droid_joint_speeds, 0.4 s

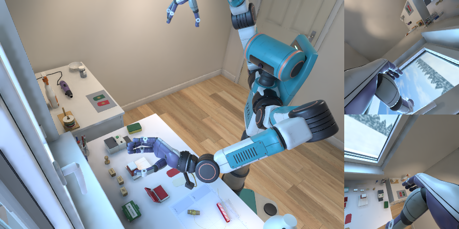R joints 154 -5 -104 37 -62 101 -139, 447 60 1620, 0 0 -100, 100 0 0, 93, tips 15 -10 122, 21 103 119, 4 105 123, -13 105 119, -28 101 98. L joints 6 134 -38 103 -88 -38 125, 514 565 1373, 87 50 0, -50 87 0, 69, tips 15 -5 122, 21 -90 122, 4 -90 123, -13 -90 120, -28 -91 104. Torso joints 507. Camera 366 976 1947, 8 -74 -66, -99 -15 5

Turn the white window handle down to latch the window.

done
